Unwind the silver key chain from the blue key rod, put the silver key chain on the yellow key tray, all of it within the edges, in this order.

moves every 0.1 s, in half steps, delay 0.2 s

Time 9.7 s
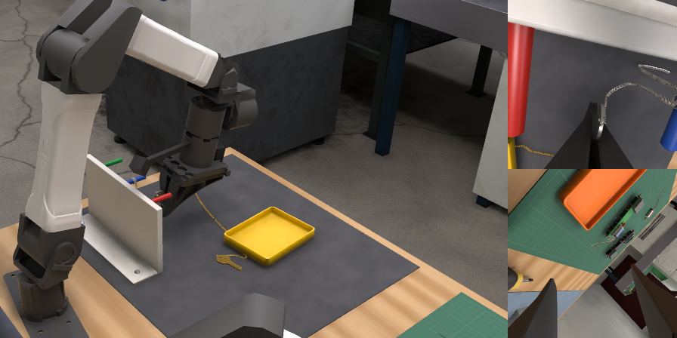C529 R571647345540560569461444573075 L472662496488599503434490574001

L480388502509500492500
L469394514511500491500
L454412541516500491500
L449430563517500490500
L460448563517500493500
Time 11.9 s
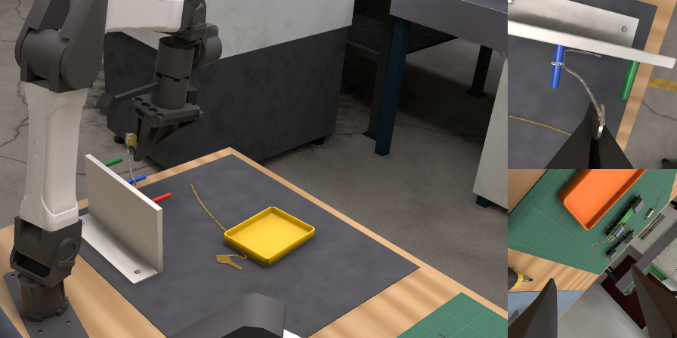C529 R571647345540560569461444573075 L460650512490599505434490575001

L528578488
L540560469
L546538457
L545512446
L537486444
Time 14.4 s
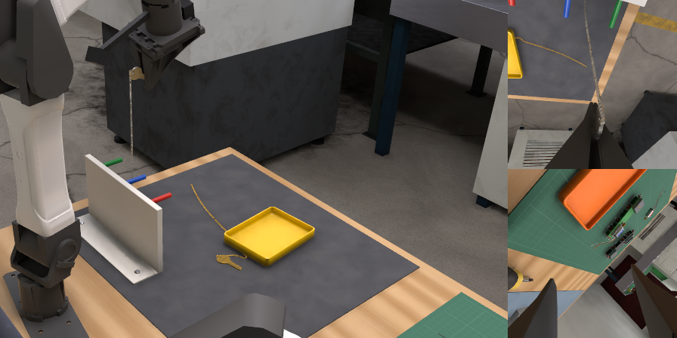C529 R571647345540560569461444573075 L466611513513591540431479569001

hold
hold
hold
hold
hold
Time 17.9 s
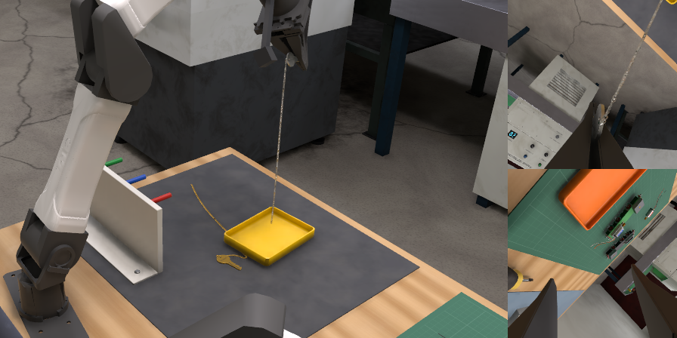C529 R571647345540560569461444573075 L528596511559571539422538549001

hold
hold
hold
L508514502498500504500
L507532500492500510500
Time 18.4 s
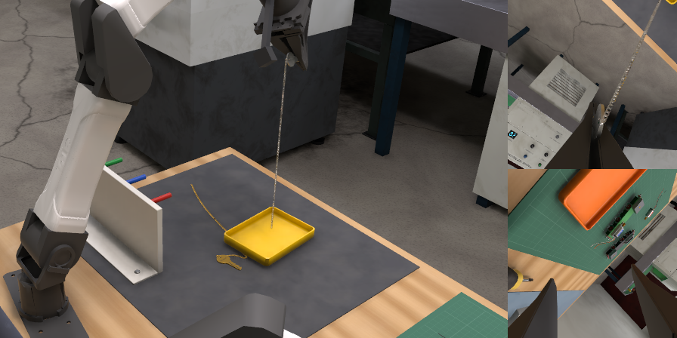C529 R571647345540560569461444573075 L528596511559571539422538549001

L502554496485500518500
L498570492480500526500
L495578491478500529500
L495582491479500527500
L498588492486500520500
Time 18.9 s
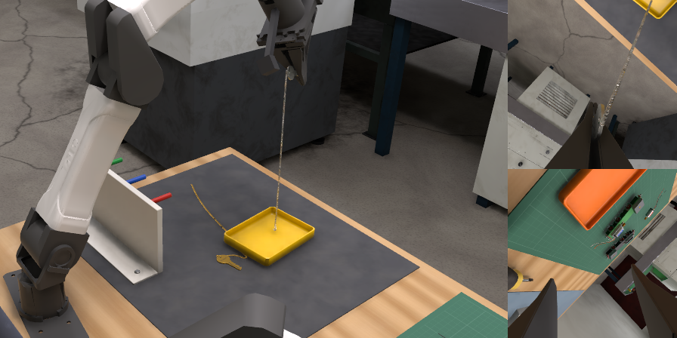C529 R571647345540560569461444573075 L528607511549581531417532546001

L498590492
L497596495
L498588497
L501580497505500492500
L502580499
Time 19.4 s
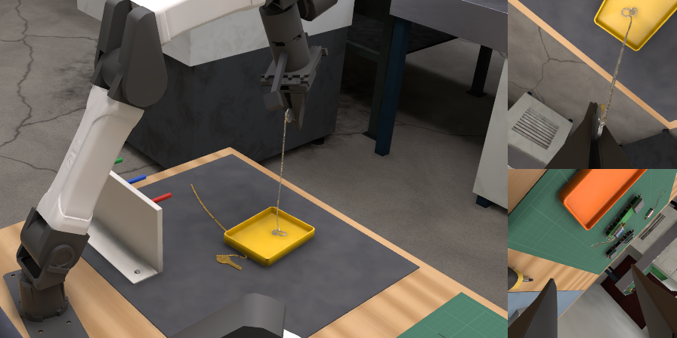C529 R571647345540560569461444573075 L527631510538589523414526544001

L499582494505500492500
L498582492505500492500
L494578490503500494500
L496572489503500494500
L496560486
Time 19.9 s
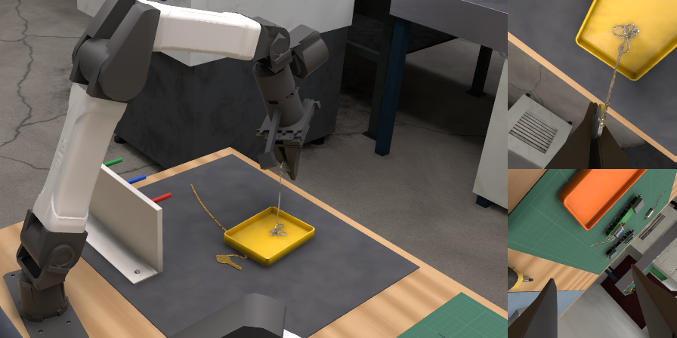C529 R571647345540560569461444573075 L527653510542587526415528544001

L495550484
L496538486
L496530486
L498520489
L497516490
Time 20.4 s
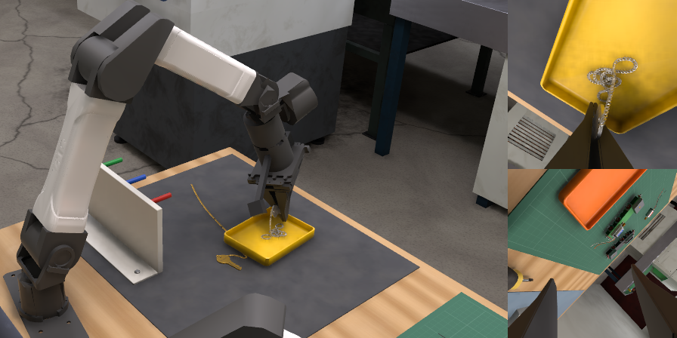C529 R571647345540560569461444573075 L525669507543587526415529545001

L492520486
hold
hold
hold
L489520485496500505520
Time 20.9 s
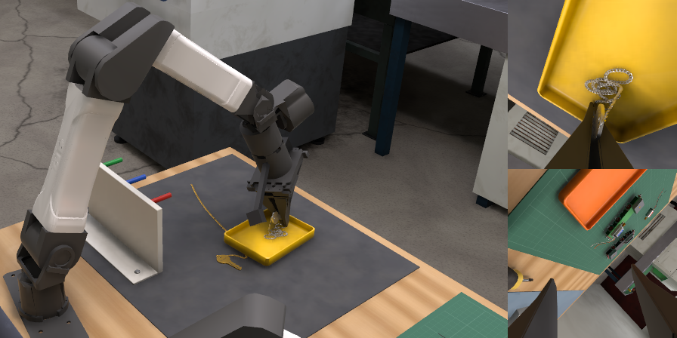C529 R571647345540560569461444573075 L526669507546584528416531545001

hold
hold
hold
L478520490
L478504490
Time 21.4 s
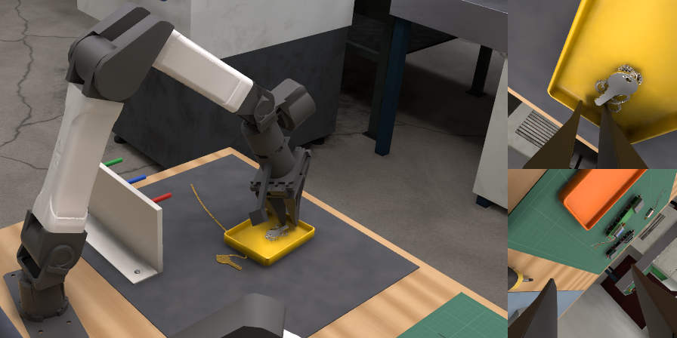C529 R571647345540560569461444573075 L527669507548583527418533546021

L476482491497498511508
L480448493
L490412499500498507523
L499384505501496502500
L502372508503496501518
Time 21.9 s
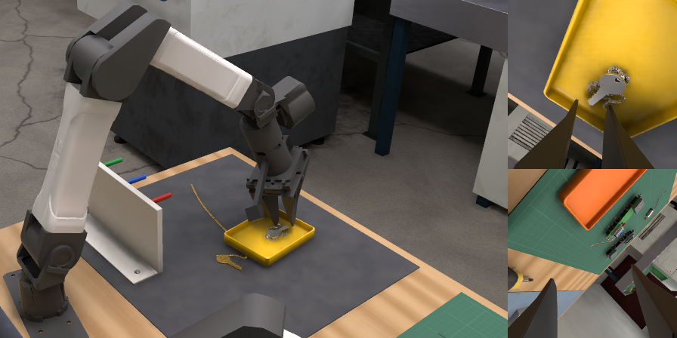C529 R571647345540560569461444573075 L524665505543587524416529545039

L502376503503498501500
L499392503503498501507
L497418502501498502500
L496448500
L500476500
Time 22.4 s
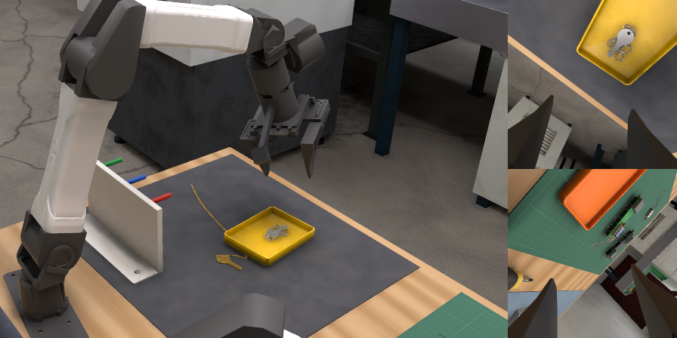C529 R571647345540560569461444573075 L525639506541588525415528544075

L498496501
hold
hold
hold
hold
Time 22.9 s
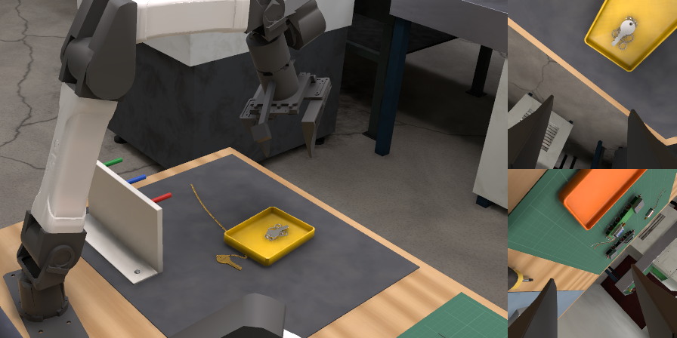C529 R571647345540560569461444573075 L525634505542587525415528544075

hold
hold
hold
hold
hold
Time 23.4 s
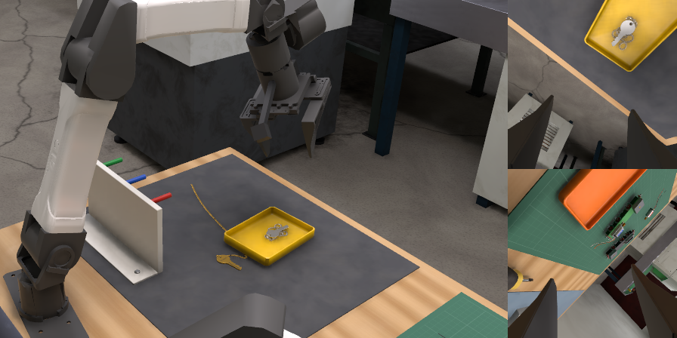C529 R571647345540560569461444573075 L525634505542587525415528544075

done
